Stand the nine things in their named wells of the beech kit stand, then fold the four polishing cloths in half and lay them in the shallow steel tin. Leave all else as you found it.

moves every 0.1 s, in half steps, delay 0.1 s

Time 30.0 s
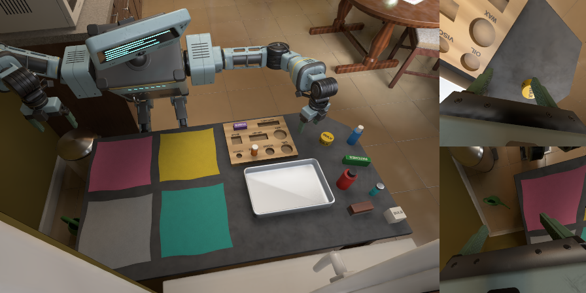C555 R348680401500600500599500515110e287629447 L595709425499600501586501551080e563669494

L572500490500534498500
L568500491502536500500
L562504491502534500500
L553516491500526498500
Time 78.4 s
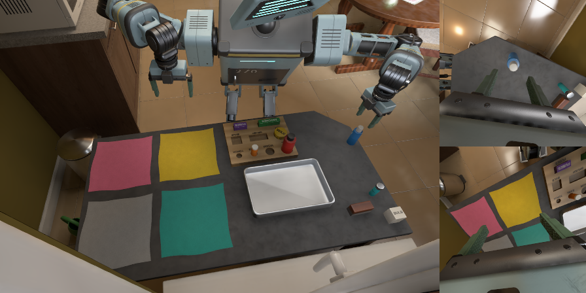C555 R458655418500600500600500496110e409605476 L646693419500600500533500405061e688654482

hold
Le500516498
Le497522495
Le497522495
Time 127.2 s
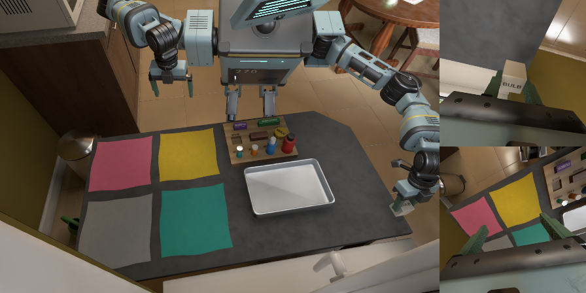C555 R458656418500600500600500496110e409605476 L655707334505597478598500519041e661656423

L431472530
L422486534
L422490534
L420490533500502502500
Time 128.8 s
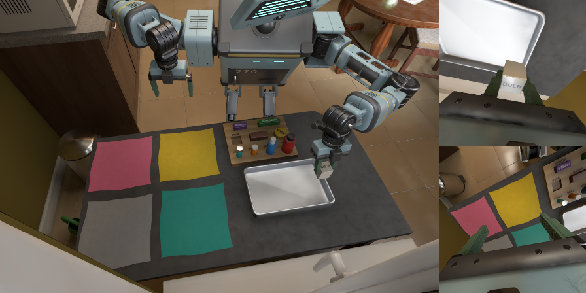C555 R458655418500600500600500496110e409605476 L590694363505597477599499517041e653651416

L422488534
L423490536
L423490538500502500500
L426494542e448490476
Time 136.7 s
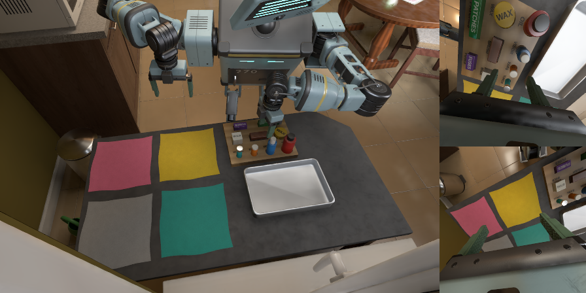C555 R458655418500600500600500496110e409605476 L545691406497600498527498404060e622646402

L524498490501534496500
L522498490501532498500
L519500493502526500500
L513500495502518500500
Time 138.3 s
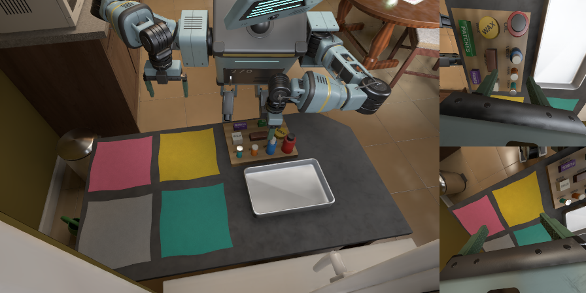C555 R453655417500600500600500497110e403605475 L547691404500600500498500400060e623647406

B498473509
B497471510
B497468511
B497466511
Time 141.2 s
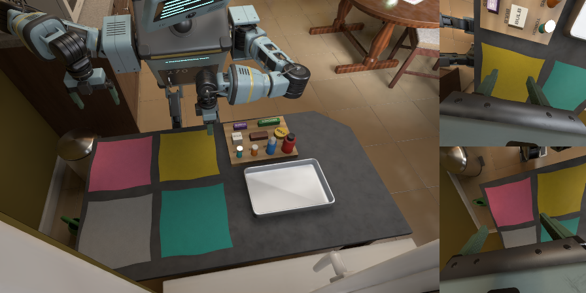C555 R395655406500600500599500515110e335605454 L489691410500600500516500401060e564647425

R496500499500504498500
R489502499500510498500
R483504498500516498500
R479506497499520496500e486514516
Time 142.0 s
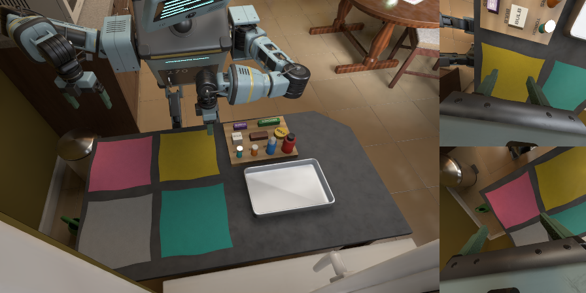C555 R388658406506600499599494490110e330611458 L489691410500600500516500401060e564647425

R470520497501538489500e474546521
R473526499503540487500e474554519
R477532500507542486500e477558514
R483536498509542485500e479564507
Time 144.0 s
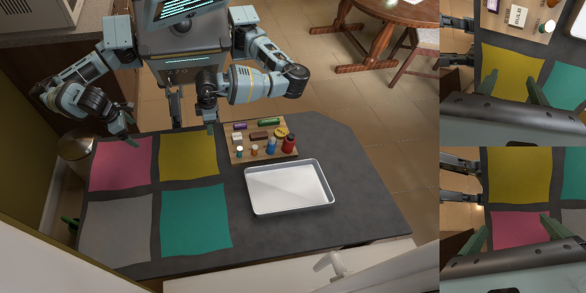C555 R420689400529595514533504406110e338664428 L489691410500600500516500401060e564647425

R553504505498510517500e547476449
R547504505496510517500e548474453
R540504502494508518500e545472458
R532502502494508516500e541470465
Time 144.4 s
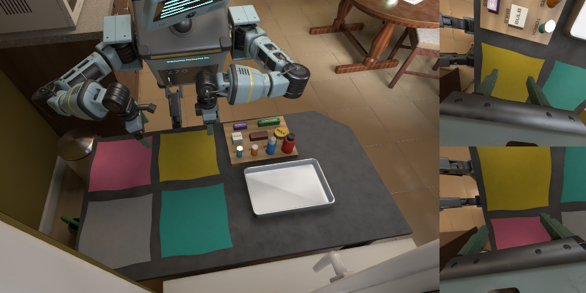C555 R431690401517598510526506403110e349659416 L489691410500600500516500401060e564647425

R525500502493508514500e536470472
R521500501493508514500e533470475
R519502501493506512500e532472480
R515502500492506510500e527476485
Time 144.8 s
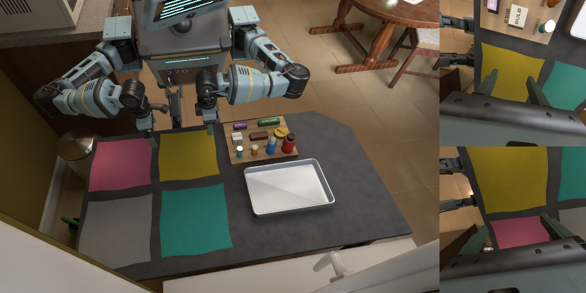C555 R436691401506600504519503402110e357653409 L489691410500600500516500401060e564647425

R510500499494504508500e518482489
R504500501497504505500e513490493
R502500500499502502500
hold
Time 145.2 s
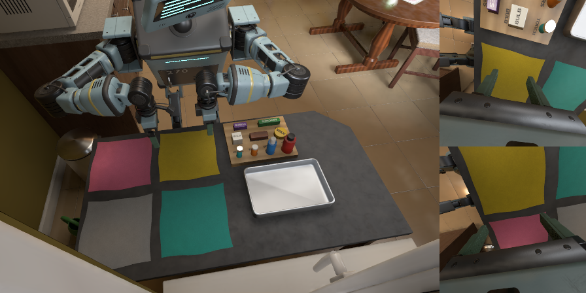C555 R438691401500600501516500401110e361649407 L489691410500600500516500401060e564647425

hold
hold
R500512500500500500490 L500512500
R500524500498500500480 L500524500
R498540500 L502538500
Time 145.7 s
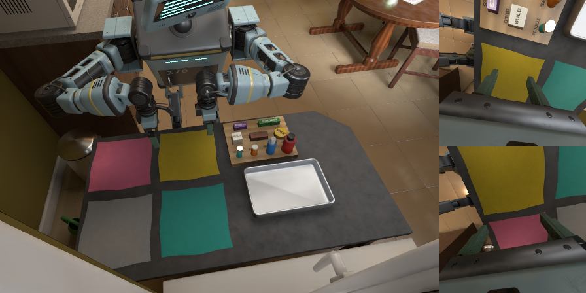C555 R438691401500600500516500401106e361649406 L489691410500600500516500401060e564648425

R498550500500500502488 L504548499
R498558500500500502500 L502558500
R498560500498500500489 L502560500
R496560501e493522506 L504560499
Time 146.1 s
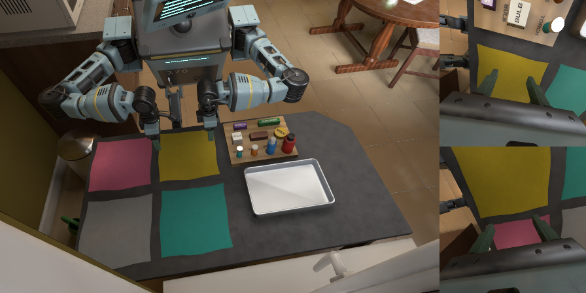C555 R438702401499600500516500401080e361654407 L490701409500600500516500401060e564654426

R496560501500500502491 L502558500
R498560500 L502560500
R498560500498498500500 L502560500e499524504
R498558499 L502556500
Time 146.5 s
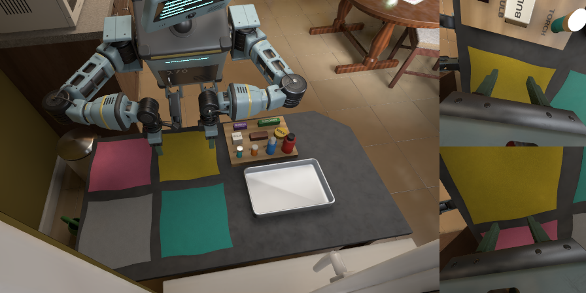C555 R437715402498600500516500401060e361660408 L490715409500600500516500401060e565661427

R500554500500500500500 L502552500
R500544502 L500544502
R500530500 L500530500
R498516500 L500514500
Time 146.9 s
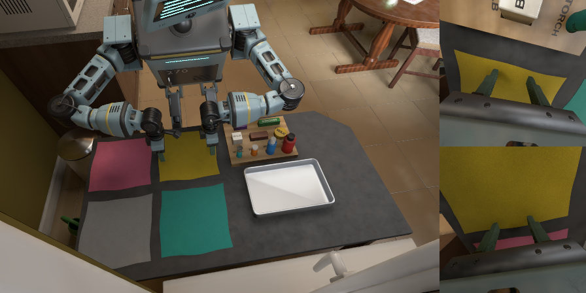C555 R437726402498600499517500401060e361666409 L491726409501600501516500401060e565666428

R500504500 L500504500
hold
hold
R500500500
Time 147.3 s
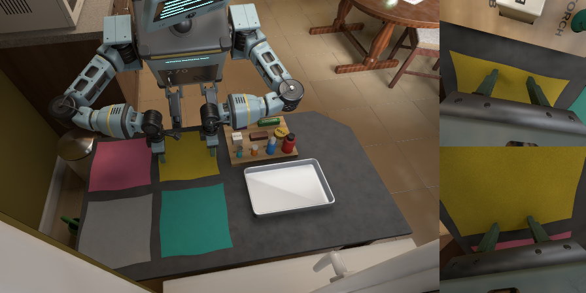C555 R437728401498600499517500401060e361667409 L491728409501600500516500401060e565667428

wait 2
R500502500 L500502500
R500506500 L500506500
R500508500 L500508500
R500506500 L500506500
R500506500 L500506500
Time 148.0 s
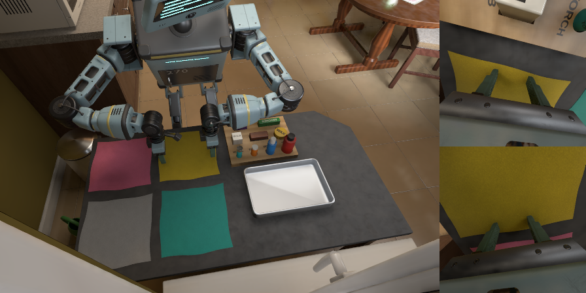C555 R437729401498600499517500401060e361667409 L491729409501600500516500401060e565668428

R500506500 L500506500
hold
L500504500500500500497
hold
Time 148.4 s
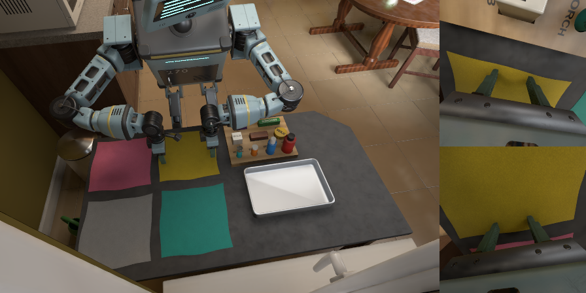C555 R437730401498600499517500401060e361668409 L491729409501600500516500401060e565668428

hold
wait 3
R500504500500500500494 L500504500500502500495
hold
L500504502500500500500
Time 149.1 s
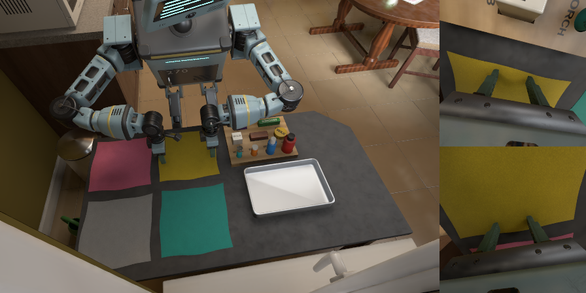C555 R437730401498600499517500401054e361668409 L491729409501600500516500401057e565668428

hold
R500504500500500500494 L500504500500500500494
hold
R500504500500500500497 L500504500500500500497
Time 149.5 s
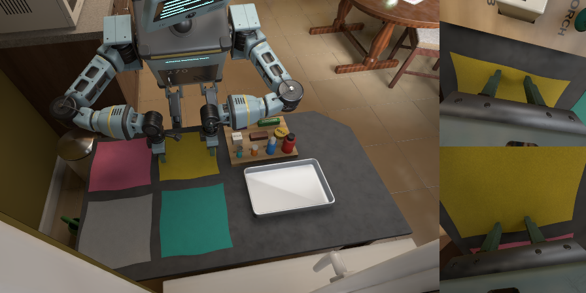C555 R437730402498600499517500401049e361668409 L490729409501600500515500401048e565668428

hold
R500504498500500500494 L500504500500500500494
hold
hold
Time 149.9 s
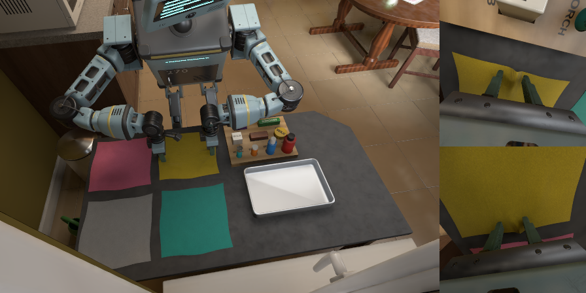C555 R437730402498600499517500401041e361668409 L490729409501600500515500401040e565668428

hold
R500504500500500500494 L500504500500500500494
hold
R500504500500500500497 L502504500500500500497
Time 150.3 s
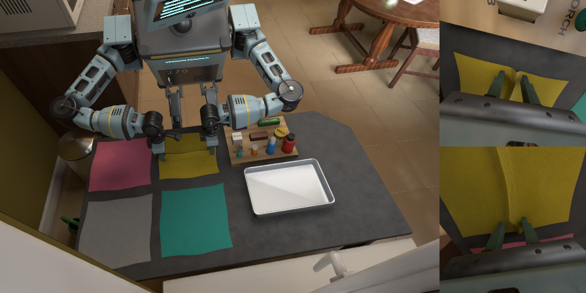C555 R437730401498600499517500401036e361668409 L490729409501600500515499401035e565668428

hold
R500504498500500500494 L500504500500500500494
hold
hold
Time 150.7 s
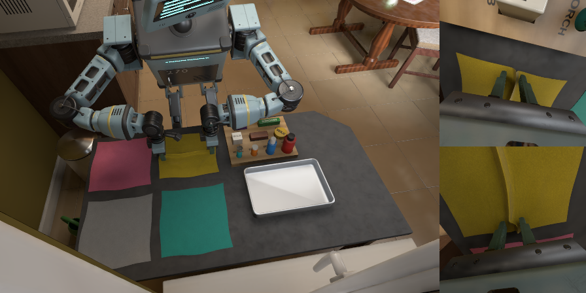C555 R437730402498600499517500401028e361668409 L490729409501600499515499401027e565668428

hold
R500504500500502500494 L502504500502500500494
hold
R498504500500500500497
hold
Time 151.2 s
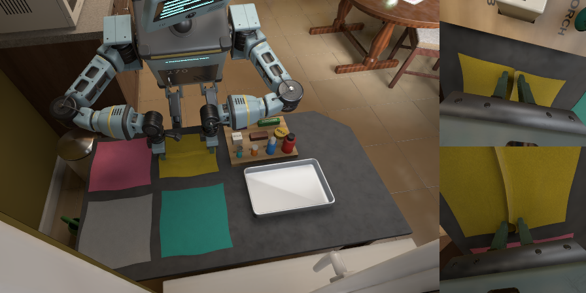C555 R437730401498600499516500401022e361668409 L490729409501600500515500401021e564668428

R500504498500500500494 L500504500500500500494
hold
L500504500500500500497
hold
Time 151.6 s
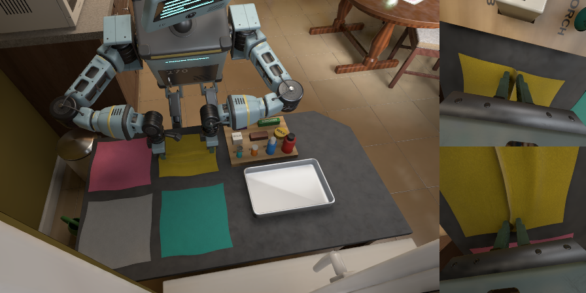C555 R437730401498600499516500401015e361668409 L490729409501600500515500401016e564668428

R498504500500500500495 L500504500500500500495
hold
R498504500500500500497 L500504500500500500497
hold
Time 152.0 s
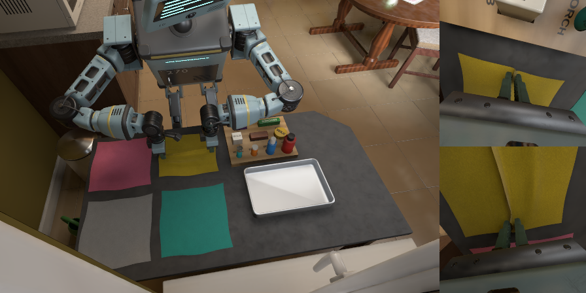C555 R437730401498600499517499401010e361668409 L490729409501600500515500401008e564668428

R498504500500500500497 L500504502502500500497
hold
hold
L500504502500500500504
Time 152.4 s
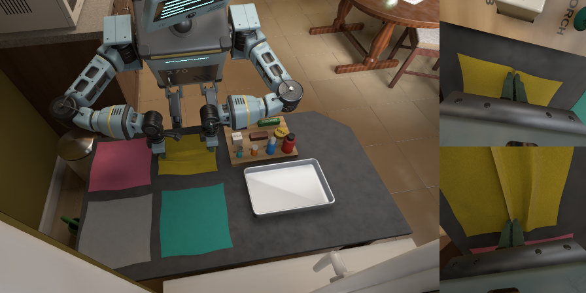C555 R437730401499600499517499401002e361668409 L490729409501600500515500401002e564668428

hold
hold
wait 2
R498492500 L500492502
R498480500 L500480502
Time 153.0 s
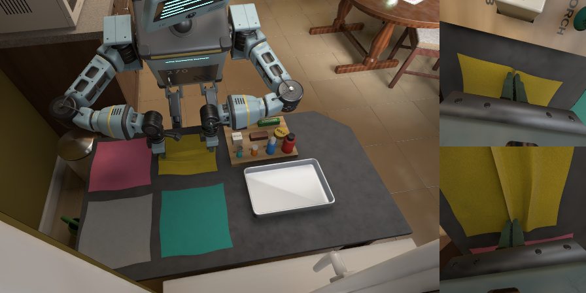C555 R437730401499600499517499401002e361668409 L490729409501600500515499401002e564668428

R500464498 L500464500
R500452498 L502454500500498500500
R500446500 L502446500
R500444500500500502500 L500444500e500464494
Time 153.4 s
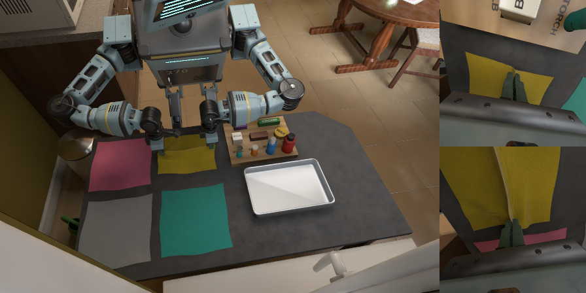C555 R437723401499600499516499401002e360665409 L490723409501600500516500401002e565665427

R498442500 L500444500
R500442500e500464494 L500444500
R500444498 L501444498502500500500
R500444494 L502444493
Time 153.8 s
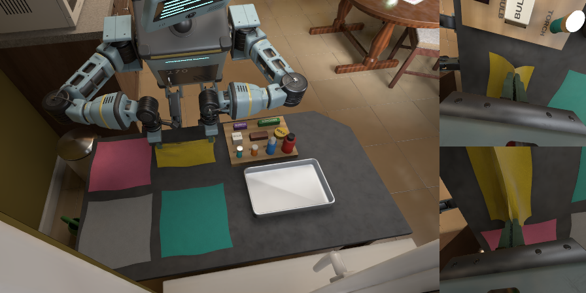C555 R437710401498600499516499401002e361658408 L490710409500600500516500401002e565658426

R502446483 L502448485
R503452472 L504452476
R505462462 L508460465
R507470455 L509468454
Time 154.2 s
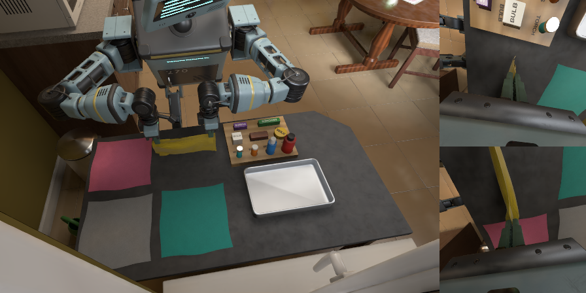C555 R438699398498600499516500401002e362652406 L491699406500600501516501401002e565652426

R510476448 L510476448
R509482446 L509480446
R509484444 L509482446
R509484444 L509482446498500499500e486482493
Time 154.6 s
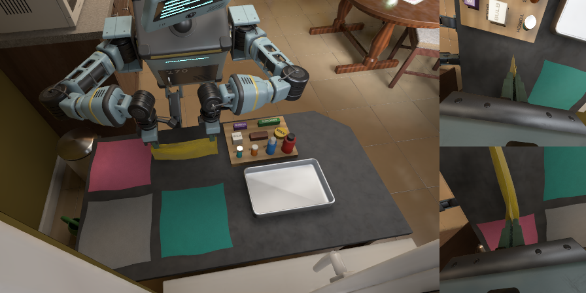C555 R439693388498600500516500401002e365650404 L493693396500600501516501401002e563649425

R509482444 L509484446e486482493
R507484447 L509484446
R508484449 L510484448
R508484450e523482492 L508482450
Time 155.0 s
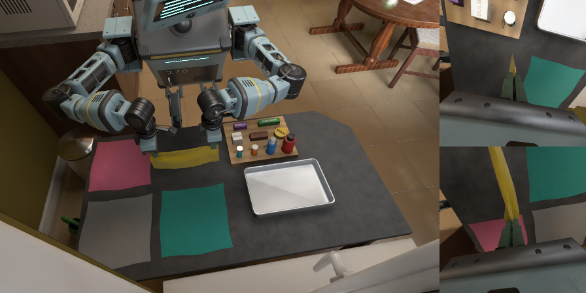C555 R441690376498600500516500401002e370648402 L494689384501600501516501401002e559646423

R505488462 L509486461
R504492474 L506492474
R500496485 L503496487
R500498494
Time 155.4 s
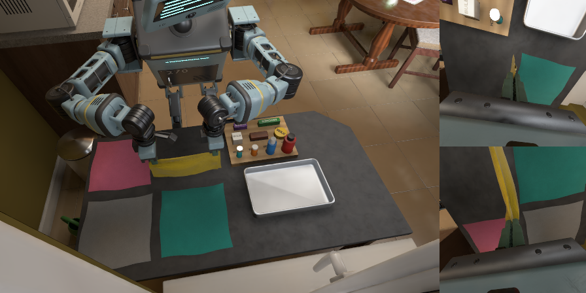C555 R443687367498600500516500401002e375646401 L496686376500600501515501401002e556644422

hold
hold
hold
hold
